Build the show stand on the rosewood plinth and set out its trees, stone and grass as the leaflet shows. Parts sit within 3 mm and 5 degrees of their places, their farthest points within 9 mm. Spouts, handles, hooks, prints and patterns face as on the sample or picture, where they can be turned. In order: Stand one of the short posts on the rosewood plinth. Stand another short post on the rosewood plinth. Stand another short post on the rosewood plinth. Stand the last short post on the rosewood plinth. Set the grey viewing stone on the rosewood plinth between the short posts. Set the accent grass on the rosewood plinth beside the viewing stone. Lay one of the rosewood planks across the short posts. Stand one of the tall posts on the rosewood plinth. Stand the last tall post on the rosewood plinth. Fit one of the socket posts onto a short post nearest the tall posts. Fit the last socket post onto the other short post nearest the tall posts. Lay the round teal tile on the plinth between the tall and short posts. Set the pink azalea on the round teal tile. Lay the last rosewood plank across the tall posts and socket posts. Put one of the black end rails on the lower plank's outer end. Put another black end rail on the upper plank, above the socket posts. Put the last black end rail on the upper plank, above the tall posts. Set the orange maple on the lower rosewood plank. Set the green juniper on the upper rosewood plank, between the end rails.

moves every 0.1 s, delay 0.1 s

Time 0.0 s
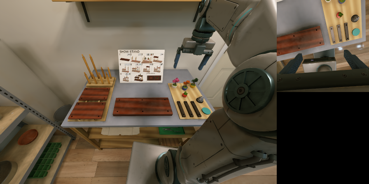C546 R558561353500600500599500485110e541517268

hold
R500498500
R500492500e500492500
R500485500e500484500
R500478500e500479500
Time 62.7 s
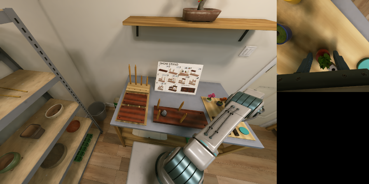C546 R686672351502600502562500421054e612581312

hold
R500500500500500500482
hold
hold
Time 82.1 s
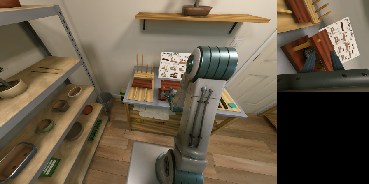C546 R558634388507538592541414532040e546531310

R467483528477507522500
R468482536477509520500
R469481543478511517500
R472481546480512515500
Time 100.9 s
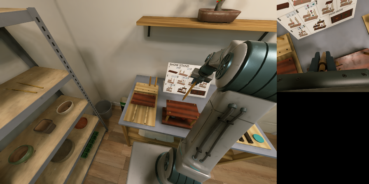C546 R600609376510594533587508452015e551521288

R543501455500513497500
R541502453499513498500
R540502452499514498500
R538502450499515498500
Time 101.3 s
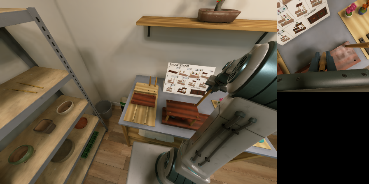C546 R618609357520593531577505436015e552519280

R536502448499515498500
R534503447498515499500
R532504447498515500500
R528505449498515500500
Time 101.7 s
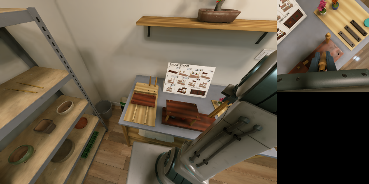C546 R633611335527593524561503421015e552518275

R523507454498513500500
R515513470498509500500
R508517486499505499500
R502512496
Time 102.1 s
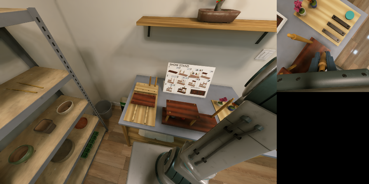C546 R641615319531594517547501412015e554518273

hold
hold
R500500501
hold
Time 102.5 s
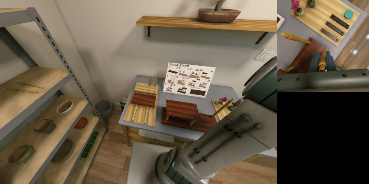C546 R641617318531593517547500412015e555519274

hold
R500507500
R500513500500500501500
R500514500
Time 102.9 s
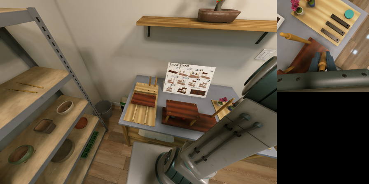C546 R641619318531593517547500412015e555519275

R500512500
R499512500
R499514500
R500517500
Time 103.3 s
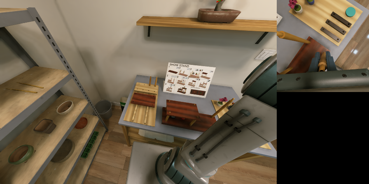C546 R641623318531593517547501412015e558520277

R500520501
R500520501
R500518501
R500515501
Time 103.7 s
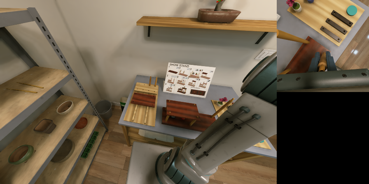C546 R642628319532593517547500412016e560520279

hold
hold
hold
R499505500
R498499500500500501517
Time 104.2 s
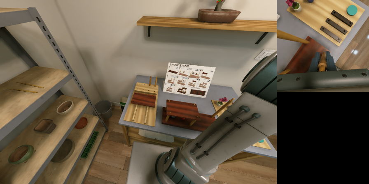C546 R642628319532593517547500412015e561521280

R498497500
hold
hold
hold
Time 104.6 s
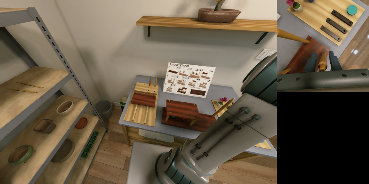C546 R641627318531594517547501412032e559520279

hold
R500500499
hold
hold
R500489500
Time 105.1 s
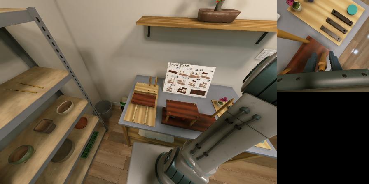C546 R641628318531594517547501412032e559520279

R500476500
R500460500
R499452502
R495454509498497500500
